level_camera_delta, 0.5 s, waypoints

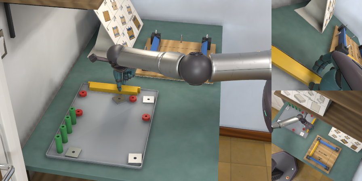R -60 920 1371, 0 100 0, 18 0 98, 30, tips 15 25 125, 23 70 125, 6 69 125, -10 40 66, -21 38 60. Base. Camera 1755, 0 57 82, 100 0 0

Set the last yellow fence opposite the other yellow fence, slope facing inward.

R502509508500500500501t500500500i500500500m500500500r500501500l500501500 B500500500
